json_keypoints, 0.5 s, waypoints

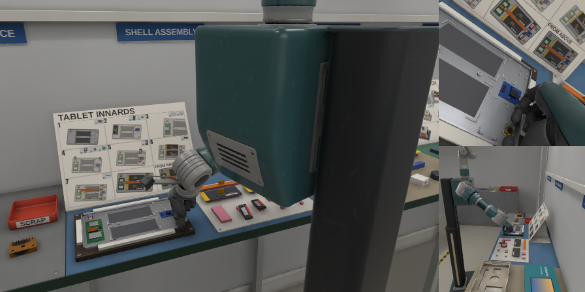R 406 -16 11, -3 4 -100, 94 -34 -4, 11, tips 18 27 106, 18 63 108, 7 44 67, -10 41 59, -22 41 54. Base. Camera -290 382 530, 74 -57 -35, -61 -79 0
{"arm": {"points": [409.5, -20.7, 130.7, 391.4, -10.4, 11.5, 420.4, -20.9, 10.2], "thumb": [17.8, 27.4, 106.1], "index": [18.2, 62.8, 108.1], "middle": [6.7, 43.7, 67.0], "ring": [-9.8, 41.3, 59.4], "little": [-21.8, 41.0, 54.1]}, "base": [0.0, 0.0, 0.000]}

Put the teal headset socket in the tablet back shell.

{"arm": {"points": [392.4, -64.9, 156.8, 375.1, -56.0, 37.4, 403.4, -65.9, 36.4], "thumb": [17.8, 29.1, 106.9], "index": [18.2, 64.0, 108.2], "middle": [5.7, 43.6, 73.6], "ring": [-9.8, 41.3, 63.5], "little": [-21.9, 41.0, 57.6]}, "base": [-0.1, 0.0, 0.000]}
